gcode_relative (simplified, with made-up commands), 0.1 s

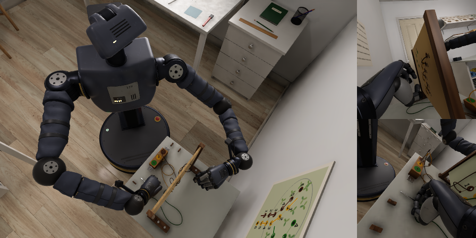R 475 17 735, -6 -4 -100, -58 82 0, 0, tips 18 37 106, 19 52 107, 7 45 64, -10 41 58, -22 40 53. L 525 198 910, -9 -83 -55, -39 54 -75, 7, tips 17 -31 107, 18 -64 108, 6 -43 74, -10 -40 66, -21 -39 59. Base. Camera 645 14 1791, -40 20 -89, 28 96 9

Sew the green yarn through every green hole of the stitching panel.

T2 G91 G1 X0.0 Y0.0 Z0.0 A0.0 B0.0 C0.0 S7.3
